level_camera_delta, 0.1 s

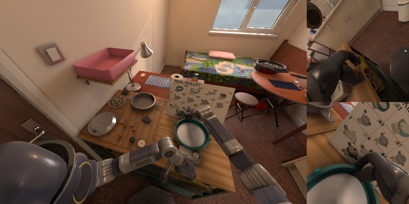R 260 624 457, 1 100 -1, 7 1 100, 2, tips 16 40 124, 26 57 126, 6 58 125, -10 43 56, -22 42 51. L 155 650 126, 1 100 5, -90 -1 44, 38, tips 15 -20 124, 24 -73 126, 6 -73 125, -10 -40 66, -21 -39 59. Base. Camera 675, 0 69 72, 100 0 0

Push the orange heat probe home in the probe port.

R500500500500500500498t506536479i493477489m499481489r500500500l500500500 L500500499504518501493t500496500i500506500m500505500r500499500l500500500
